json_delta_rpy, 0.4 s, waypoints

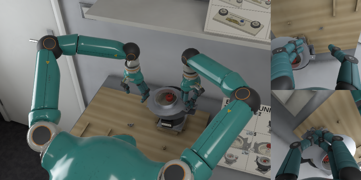R 486 -151 204, -8 -7 -99, -80 60 2, 0, tips 0 -2 144, 12 5 145, -12 -5 142. L 437 82 230, 1 -2 -100, 23 97 -1, 69, tips 0 43 146, 12 -42 147, -12 -42 147. Base. Camera -441 -353 1207, 64 32 -70, 39 -92 -6

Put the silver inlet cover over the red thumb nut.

{"right": {"position": {"x": 0.2, "y": 1.6, "z": -3.1}, "rotation": {"roll": 0.6, "pitch": -0.2, "yaw": 0.4}, "thumb": {"thumb_x": 0.0, "thumb_y": 21.0, "thumb_z": -13.9}, "index": {"index_x": 0.0, "index_y": -18.9, "index_z": -9.9}, "middle": {"middle_x": 0.0, "middle_y": -10.0, "middle_z": -6.0}}, "left": {"position": {"x": -2.0, "y": 3.5, "z": 2.5}, "rotation": {"roll": 1.3, "pitch": 0.6, "yaw": 0.0}, "grip": 0.71, "thumb": {"thumb_x": 0.0, "thumb_y": 10.6, "thumb_z": -0.4}, "index": {"index_x": 0.0, "index_y": -10.8, "index_z": -0.4}, "middle": {"middle_x": 0.0, "middle_y": -11.1, "middle_z": -0.4}}}
